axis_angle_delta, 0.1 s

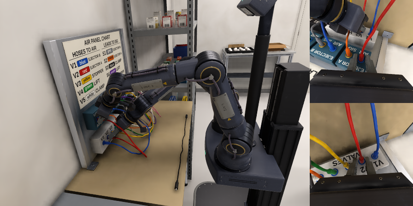R 626 193 933, 70 23 -67, -1 95 31, 23. L 626 249 1064, 57 -25 -78, 0 95 -31, 23. Base. Camera 212 873 1441, 24 -88 -42, -97 -23 -7

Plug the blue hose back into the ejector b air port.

right position: -0.4 -0.1 0.4; gripper: 2.3
left position: -0.4 0.2 0.5; rotation: -0.10 0.13 0.99 0.3
base: 0.0 0.0 0.0
